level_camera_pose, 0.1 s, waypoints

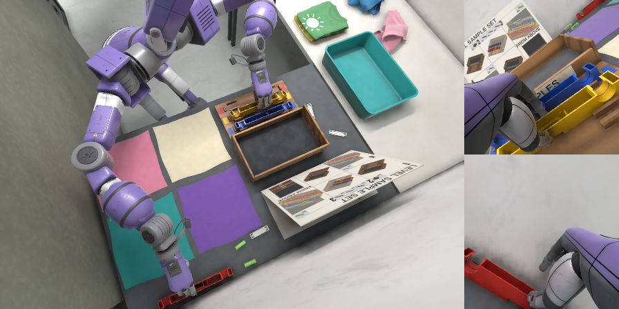R -95 850 -140, 18 90 -40, 37 -44 -82, 21, tips 15 21 124, 15 72 126, 6 43 74, -10 40 66. L 142 877 518, 8 98 -17, -37 19 91, 19, tips 14 -29 125, 21 -63 125, 5 -63 125, -12 -62 122. Base. Camera 933, 4 95 32, 100 -4 0
R476712215518590460537456418021t500500500i500500500m500500500r500500500 L536719380508598483463519591019t500500500i500500500m500500500r500500500 B500500500

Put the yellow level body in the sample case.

R476713215518590460537456418022i501500500m500500499r500500499 L536720380508598483463519591004t501477493i500509497m499508497r500503499
